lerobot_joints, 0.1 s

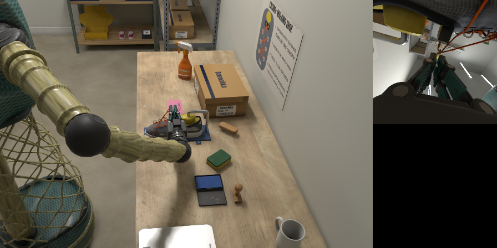R joints 106 93 33 100 26 -63 -141, 560 -527 157, 53 84 11, -85 53 0, 6. Torso joints 776. Base. Camera -181 -1414 1032, 53 57 -63, 75 -66 4
{"j1.pos": 106.1, "j2.pos": 92.9, "j3.pos": 33.2, "j4.pos": 99.8, "j5.pos": 25.6, "j6.pos": -62.8, "j7.pos": -141.1, "grip.pos": 5, "t1.pos": 775.7, "forward.pos": 0.0, "left.pos": 0.0, "turn_left.pos": 0.0}

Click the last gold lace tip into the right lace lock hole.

{"j1.pos": 105.8, "j2.pos": 92.3, "j3.pos": 32.7, "j4.pos": 99.4, "j5.pos": 26.4, "j6.pos": -63.3, "j7.pos": -141.8, "grip.pos": 0, "t1.pos": 775.7, "forward.pos": 0.0, "left.pos": 0.0, "turn_left.pos": 0.0}
